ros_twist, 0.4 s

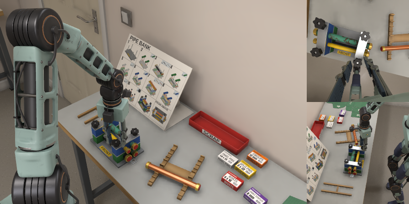R 396 157 124, -1 0 -100, 39 -92 0, 45. Base. Camera -139 -493 974, 59 51 -63, 66 -75 0

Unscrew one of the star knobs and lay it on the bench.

twist: {linear: {x: -0.001, y: 0.002, z: -0.004}, angular: {x: 0.00, y: 0.00, z: 0.09}}
gripper: {position: 0.021}
cmd_vel: {linear: {x: 0.000, y: 0.000}, angular: {z: 0.000}}
